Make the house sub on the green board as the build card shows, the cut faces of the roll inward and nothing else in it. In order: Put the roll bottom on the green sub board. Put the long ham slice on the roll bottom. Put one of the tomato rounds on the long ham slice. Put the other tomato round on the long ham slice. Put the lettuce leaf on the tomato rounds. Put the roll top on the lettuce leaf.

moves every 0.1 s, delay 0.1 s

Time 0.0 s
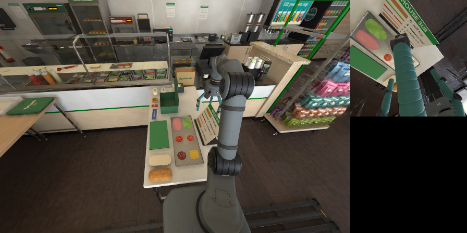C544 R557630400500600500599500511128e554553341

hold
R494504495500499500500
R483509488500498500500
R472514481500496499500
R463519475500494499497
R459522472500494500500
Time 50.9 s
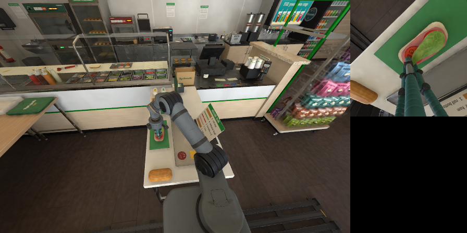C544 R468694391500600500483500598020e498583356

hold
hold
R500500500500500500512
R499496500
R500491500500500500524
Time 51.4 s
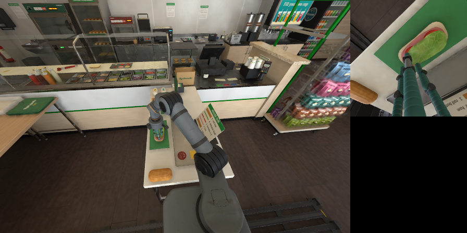C544 R468693391500600500483500598041e498582356

R500488500
R500488500500500500522
R500490498
R501491496499501500511
R502494486
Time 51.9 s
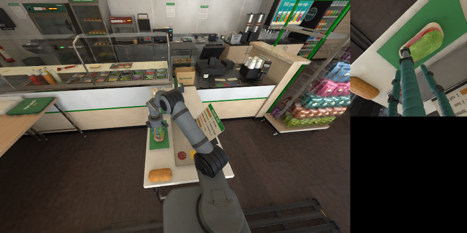C544 R468687391500600500483500599074e499579354

R503496474500501500511
R504498462
R506498454500501500513
R507499451
R507501450499501500513
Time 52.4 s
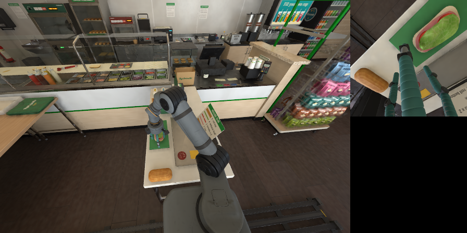C544 R471686370500600501485499599093e501568344

R506503450499501499500
R506505450499502499513
R506508451e498494477
R506511452499501500513
R506513453499501500500
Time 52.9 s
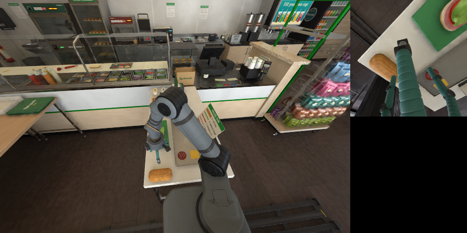C544 R475690344500600501487499599113e499564330

R506514454499501500509
R505513461
R504510472
R502506485
R501502495
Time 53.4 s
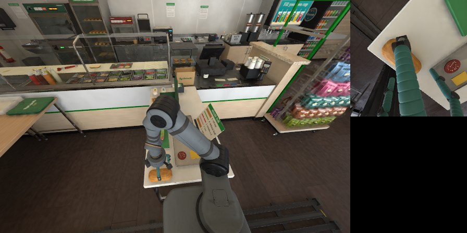C544 R477696326500600501488499599122e493565321

R500500499499501500500
hold
R500500500
R500501500
R499508500
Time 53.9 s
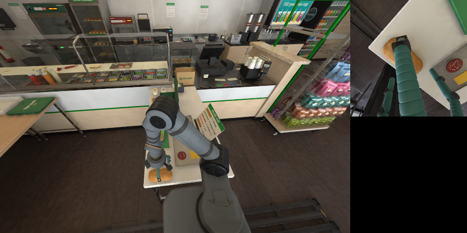C544 R477696326500600500489500599122e493565321

R498517500500501500500
R498522500
R499523500
R500520500
R500517500500500500487
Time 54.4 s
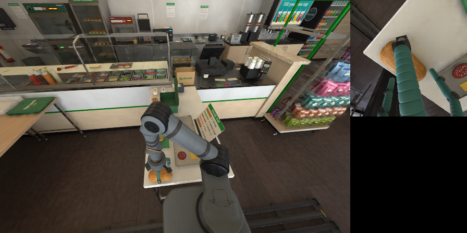C544 R476707326500600500490500599122e486575323

R499510500
R500502500500500500474
R500497500
hold
R500499500
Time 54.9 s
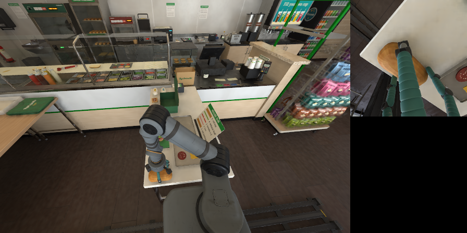C544 R476708326500600500490500599096e485576324

R500500500500500500490
R500500500500500500490
hold
hold
R500500500
R500490500
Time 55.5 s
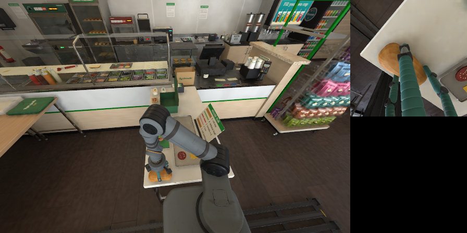C544 R476708326500600500490500599087e485576324

R500477500
R500471500
R500473500e532483492
R500483500
hold
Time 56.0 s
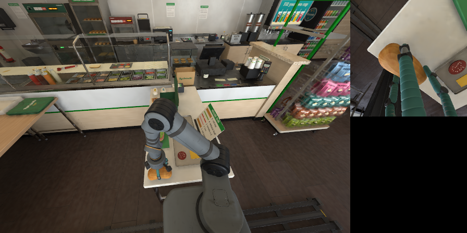C544 R476696326500600500490500600086e497567320

R500499500
hold
hold
hold
R499494511500506500500
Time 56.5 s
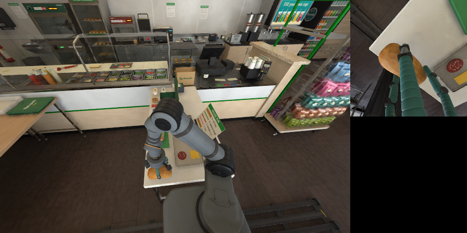C544 R476696326500600500490500599086e496567321

R497488523500513500500
R497484531500517500500
R498484534500519500500
R498486535500519500500
R498488535501519500500
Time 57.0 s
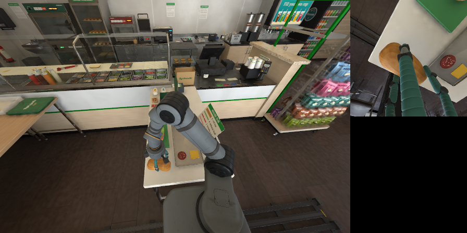C544 R475689340500600499517501599086e502564329

R498491536501519500500
R497494537501519500500
R497497537501520500500
R497499538501519500500
R498500538501519500500
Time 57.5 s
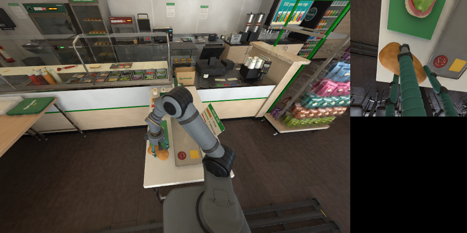C544 R474685359500600499551501586086e504567338

R498500539501519500500
R497500538501519500500
R497500538501519500500
R497500538501519500500
R498500539501519500500
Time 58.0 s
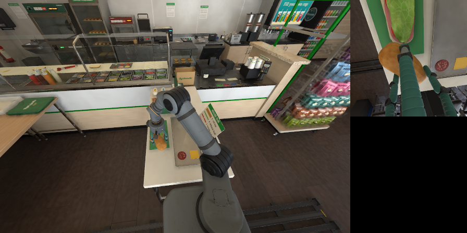C544 R472685380500600499578500563086e503574349

R497500538501519500500
R497500539501519500500
R497500538501519500500
R498503536501519500500
R498512525501518500500
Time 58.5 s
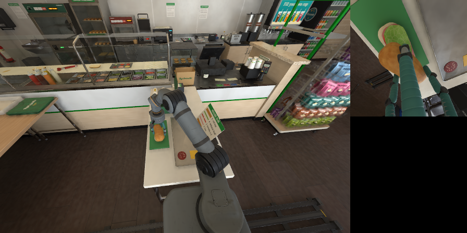C544 R471685400500600499595500531086e501585360

R499522514501515500500
R499525505502509501500
R500522501
R500514500
R500508500500499500534
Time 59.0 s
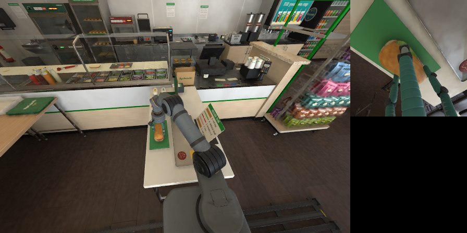C544 R471696406500600500599500513086e499593363

hold
hold
R500500500
hold
hold
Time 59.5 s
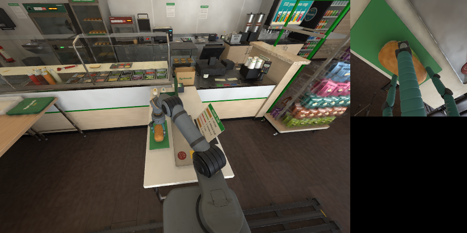C544 R470697406500600500599500513111e499594364

hold
hold
hold
hold
R500486500
R501471499500500500503
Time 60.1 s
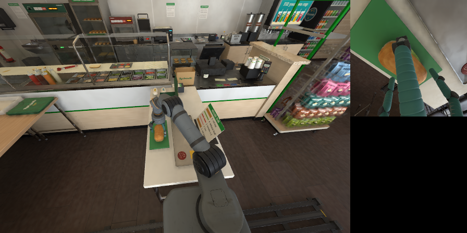C545 R471695406500600500599500513120e499592363

R505460497
R512456494500500500504
R525460489
R537468483
R544474480
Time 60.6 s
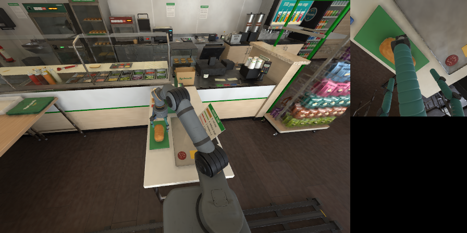C544 R480675401499600501599500513125e509574356

R544477479499500499503
R536481482
R526487487
R514494493
hold
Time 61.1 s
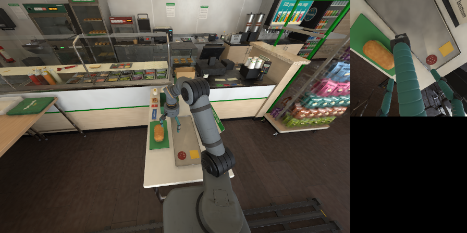C544 R497666394500600501599500513128e522562349

hold
hold
hold
hold
hold
